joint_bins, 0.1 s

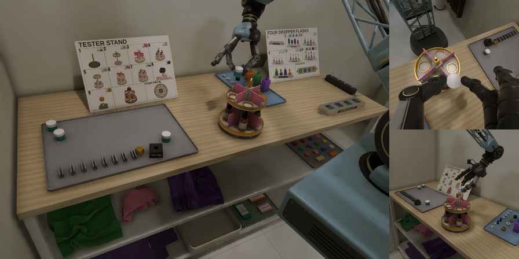R joints 25 52 3 71 14 89 -78, 721 -208 253, -36 45 -82, 66 74 12, 29, tips 0 -28 175, 30 97 176, 0 25 177, -30 103 173. Torso joints 583. Camera 40 601 684, 60 -53 -60, -60 -79 10

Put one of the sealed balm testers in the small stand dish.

130 130 128 130 127 125 125 24 128 128 128 128 128 128 128 128 128 128 128 128 128
